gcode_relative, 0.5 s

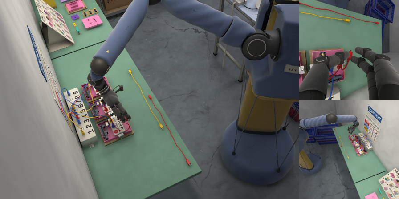R 368 -873 147, 20 48 -85, 82 39 42, 8, tips 0 -10 173, 15 26 178, -15 15 177. Base. Camera 1211 -520 1375, -61 -15 -78, -14 99 -8

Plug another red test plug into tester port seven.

G91 G1 X-44.3 Y-104.7 Z21.4 A-22.4 B-1.0 C10.3 S0.0
